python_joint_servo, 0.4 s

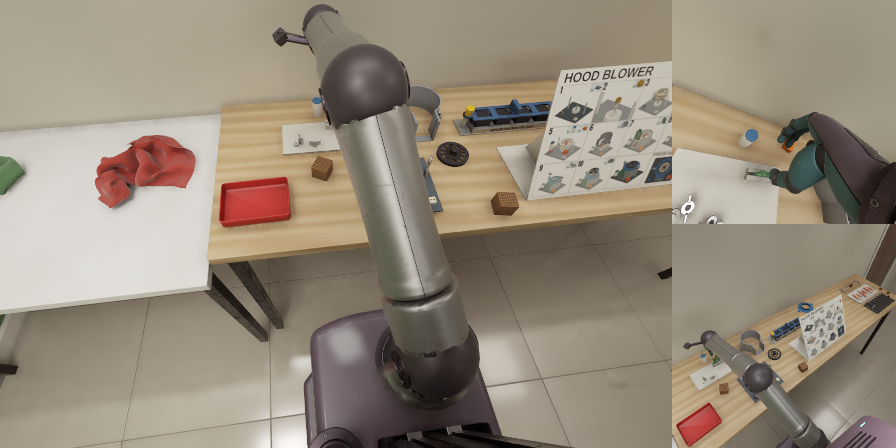R joints -17 48 -16 59 -7 42 30, 758 69 125, -2 -2 -100, 95 -30 -1, 41, tips 15 18 124, 24 74 126, 6 75 125, -10 40 66, -21 39 60. Torso joints 656. Base. Camera 10 146 646, 51 -7 -86, -13 -99 0
arm.servo_j([-0.291, 0.835, -0.276, 1.025, -0.122, 0.732, 0.529])
arm.gripper.move(0.041)
arm.move_thumb(0.015, 0.018, 0.124)
arm.move_index(0.024, 0.074, 0.126)
arm.move_middle(0.006, 0.075, 0.125)
arm.move_ring(-0.010, 0.040, 0.066)
arm.move_little(-0.021, 0.039, 0.060)
torso.move(0.656)
base.move(0.000, 0.000, 0.000)

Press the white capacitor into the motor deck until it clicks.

arm.servo_j([-0.146, 0.972, -0.059, 0.832, -0.057, 0.697, 0.166])
arm.move_thumb(0.015, 0.018, 0.125)
